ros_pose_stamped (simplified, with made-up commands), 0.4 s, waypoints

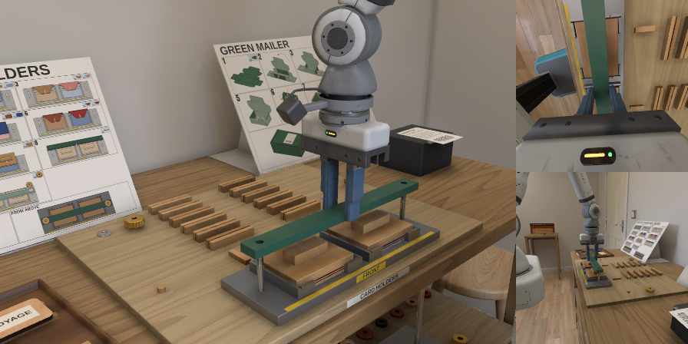R 412 74 916, 0 0 -100, 98 -20 0, 28. Base. Camera 101 644 1191, 59 -74 -33, -79 -62 -2
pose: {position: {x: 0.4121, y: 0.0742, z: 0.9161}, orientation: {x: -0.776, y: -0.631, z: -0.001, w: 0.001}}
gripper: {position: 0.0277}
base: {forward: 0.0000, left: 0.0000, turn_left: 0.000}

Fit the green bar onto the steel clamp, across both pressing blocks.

pose: {position: {x: 0.4120, y: 0.0747, z: 0.9063}, orientation: {x: -0.776, y: -0.631, z: -0.001, w: 0.001}}
gripper: {position: 0.0173}
